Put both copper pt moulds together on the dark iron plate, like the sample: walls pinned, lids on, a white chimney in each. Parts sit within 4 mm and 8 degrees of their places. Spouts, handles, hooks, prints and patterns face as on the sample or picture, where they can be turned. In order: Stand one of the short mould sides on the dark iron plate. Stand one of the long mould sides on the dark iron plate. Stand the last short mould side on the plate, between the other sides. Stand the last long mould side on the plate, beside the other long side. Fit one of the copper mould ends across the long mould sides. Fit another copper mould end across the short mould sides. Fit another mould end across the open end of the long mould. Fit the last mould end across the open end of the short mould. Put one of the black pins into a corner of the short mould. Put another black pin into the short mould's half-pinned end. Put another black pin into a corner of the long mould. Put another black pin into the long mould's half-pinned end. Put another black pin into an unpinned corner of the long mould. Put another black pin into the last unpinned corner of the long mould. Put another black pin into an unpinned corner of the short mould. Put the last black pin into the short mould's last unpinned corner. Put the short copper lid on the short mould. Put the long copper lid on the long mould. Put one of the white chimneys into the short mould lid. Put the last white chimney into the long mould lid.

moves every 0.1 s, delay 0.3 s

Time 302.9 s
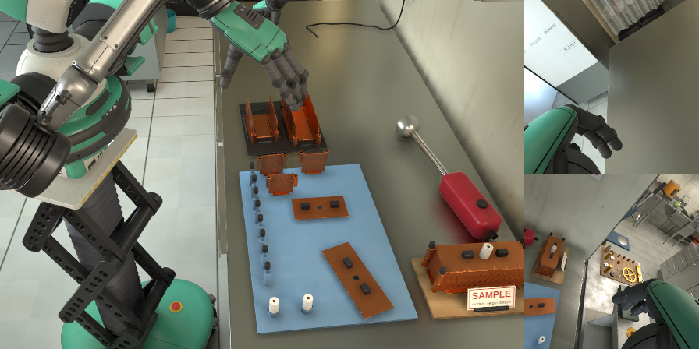C543 R499603417500600500596500472096t515488623i521606624m504606625r487607622l472604602e423604381 L500696652497600506543506410032t515477625i524430626m507430626r490460566l478461560e429637606

B491522519
B494515513
B497508507
hold
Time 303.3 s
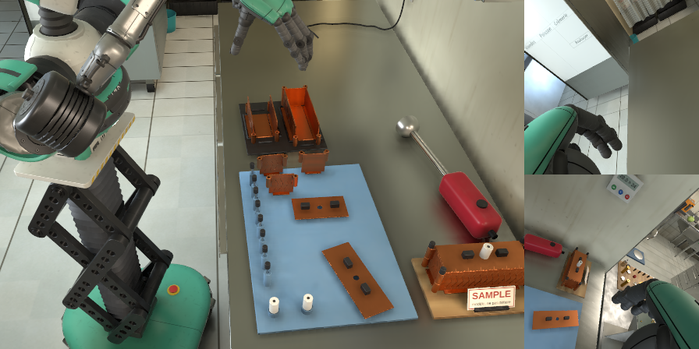C543 R502603441500600500598500480096t515488623i521606624m504606625r487607622l472604602e429604397 L483697675497600505550506414032t515477625i524430626m507430626r490460566l478461560e417637622

hold
hold
hold
hold
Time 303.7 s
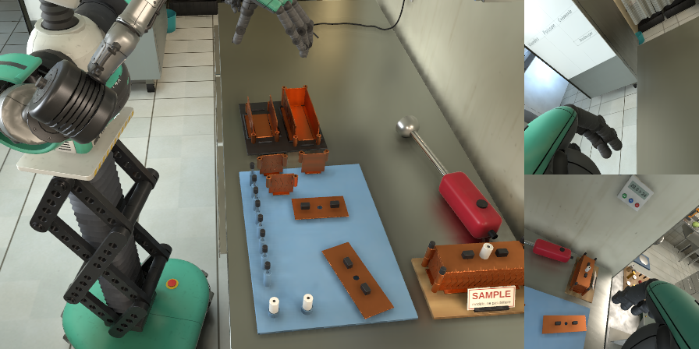C543 R502603445500600500598500482096t515488623i521606624m504606625r487607622l472604602e430604399 L479696680496600505552506415032t515477625i524430626m507430626r490460566l478461560e415637624

hold
hold
hold
hold
